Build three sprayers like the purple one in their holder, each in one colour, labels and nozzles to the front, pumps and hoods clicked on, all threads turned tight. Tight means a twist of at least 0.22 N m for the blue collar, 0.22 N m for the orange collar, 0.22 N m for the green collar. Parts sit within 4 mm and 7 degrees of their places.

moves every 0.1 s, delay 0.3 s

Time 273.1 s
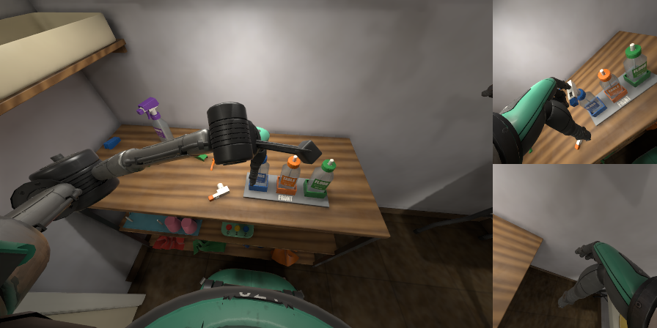C551 R635547328500600500527500596096t515488623i521606624m504606625r487607622l472604602e629529226 L506579317502600508474508404071t515508624i513388621m506456575r490460566l479461560e418564294

L498514502i504521507
L499509503i504523507
L499503503i504524507
L500497504i503522505
L501492503
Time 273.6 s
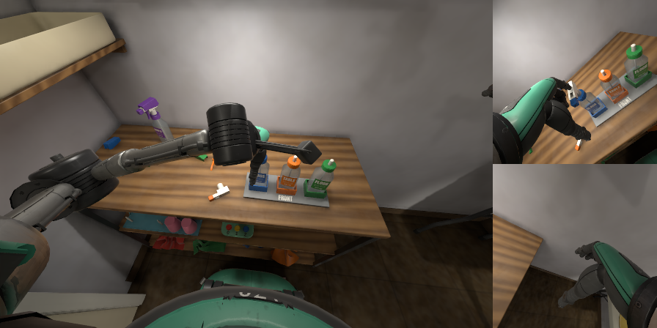C551 R635547328500600500527500596096t515488623i521606624m504606625r487607622l472604602e629529226 L505578317502600508474508404069t515508624i515391622m506456575r490460566l479461560e419564294

L501485502i501511502e505485510
L500479500i500503500e501476512
L499474500i498490498e500471512
L499477500i498486497e500474510
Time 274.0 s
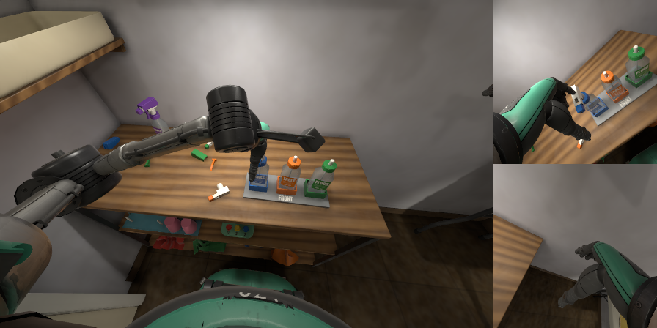C552 R635547328500600500527500596096t515488623i521606624m504606625r487607622l472604602e628529225 L505575317500600503474503403059t515508624i518413628m506456575r490460566l479461560e421561296

L500486500i498487497e499484506
hold
hold
Li500498500
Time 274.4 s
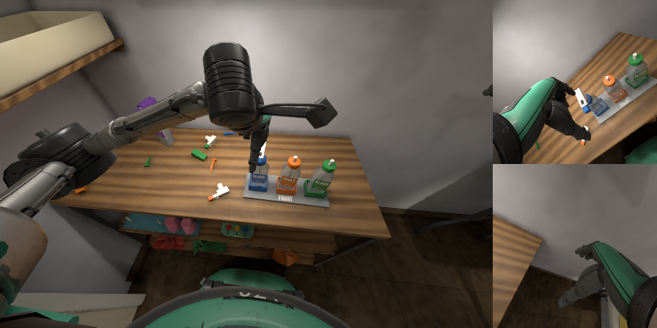C552 R635547328500600500527500596096t515488623i521606624m504606625r487607622l472604602e628529225 L505565317500600501474501403063t515508624i516403626m506456575r490460566l479461560e420551300

Li500499500
hold
hold
hold
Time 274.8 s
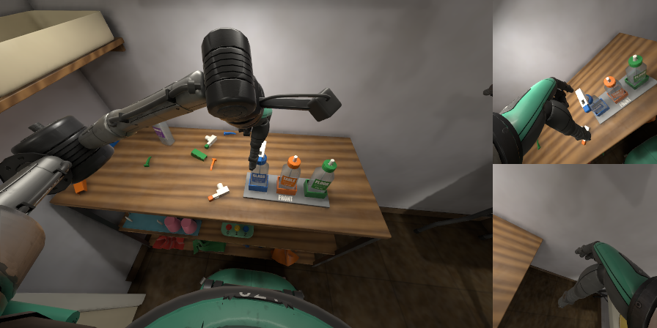C552 R635547328500600500527500596096t515488623i521606624m504606625r487607622l472604602e628529225 L505565317500600501474501403066t515508624i515398625m506456575r490460566l479461560e421551300

hold
hold
L495497507499500502500e496490501
L490495516498500504500e491482501
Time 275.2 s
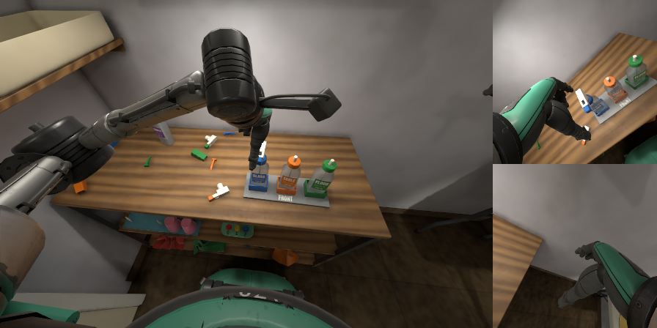C552 R635547328500600500527500596096t515488623i521606624m504606625r487607622l472604602e628529225 L505565317500600501474501403066t515508624i515398625m506456575r490460566l479461560e420551300

L482500528498499505500e485485498
L475510537497499506500e482494494
L469520545498499507500e480501491
L466526549499499507500e482502490
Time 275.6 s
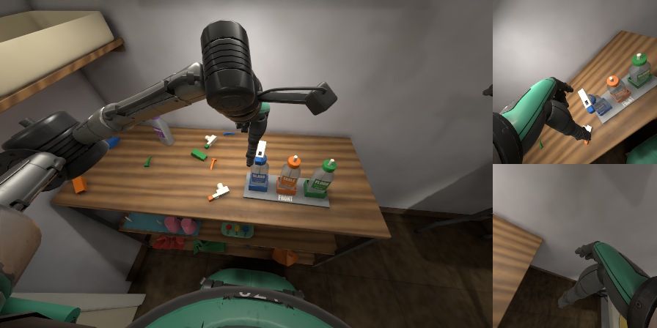C552 R635547328500600500527500596096t515488623i521606624m504606625r487607622l472604602e628529225 L503564321496600499474498403066t515508624i515398625m506456575r490460566l479461560e417546300

L465530550501500509500
L466532550502501510500
L467534549504503511500
L468536548506504512500
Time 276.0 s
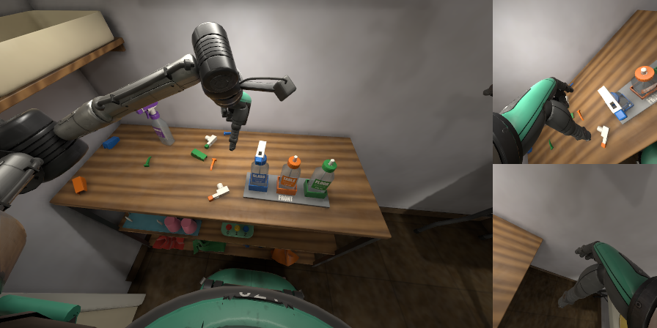C552 R635547328500600500527500596096t515488623i521606624m504606625r487607622l472604602e628529225 L490572340486599496476493403066t515508624i515398625m506456575r490460566l479461560e410546296

L468538547508505514500
L469540546509506515500
L471542544510508516500
L474544542511510517500
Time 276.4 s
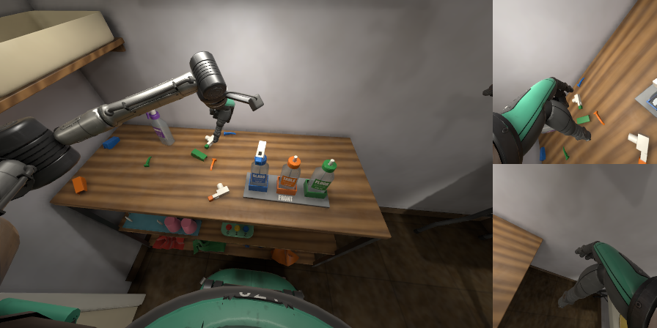C552 R635547328500600500527500596096t515488623i521606624m504606625r487607622l472604602e628529225 L475586360470595501473493404066t515508624i515398625m506456575r490460566l479461560e409549295

L478547537511511517500
L482547531510510516500
L487539522508508512500
L493532514506507508500
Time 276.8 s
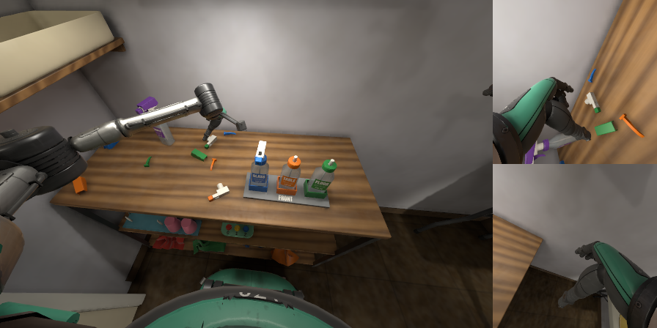C552 R635547328500600500527500596096t515488623i521606624m504606625r487607622l472604602e628529225 L463603378450585517464498407066t515508624i515398625m506456575r490460566l479461560e412554295

L497528508505505506500
L499527504504504505500
L500518502503502503500
hold
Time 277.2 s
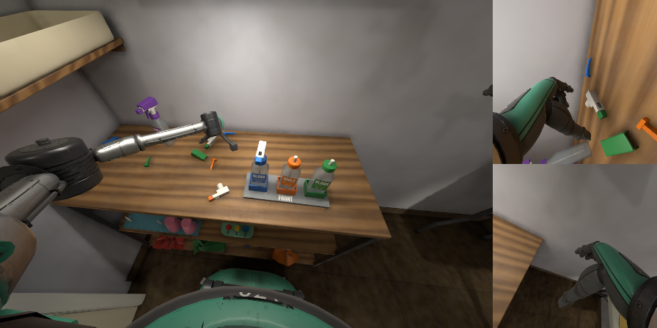C552 R635547328500600500527500596096t515488623i521606624m504606625r487607622l472604602e628529225 L457618387440574530455499411066t515508624i515398625m506456575r490460566l479461560e416559295

hold
hold
L500506500
L500512500e505502501
